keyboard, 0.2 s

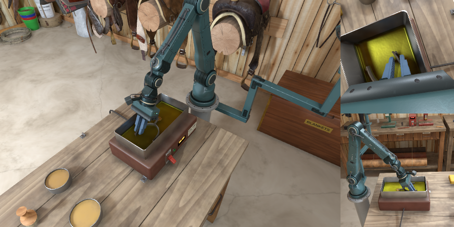R -132 661 601, -31 89 -34, -74 0 67, 16. Camera 1654, 0 69 73, 100 1 0

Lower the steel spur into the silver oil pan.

> z9
